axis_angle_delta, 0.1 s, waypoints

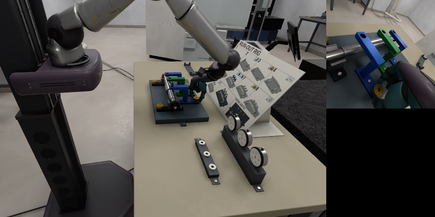R 566 -52 913, -1 0 -100, -34 94 0, 17, tips 14 24 124, 18 69 125, 7 44 76, -9 40 68, -21 39 61. Base. Camera 241 -740 1331, 20 81 -55, 98 -22 4

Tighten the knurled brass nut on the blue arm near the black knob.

position: 0.0 0.0 0.0; rotation: 0.40 -0.92 -0.05 0.5; gripper: 1.5; thumb: -1.1 0.3 0.0; index: 1.0 -0.3 0.0; middle: 0.0 0.0 -0.1; ring: 0.0 0.0 -0.1; little: 0.0 0.0 0.0
base: 0.0 0.0 0.0
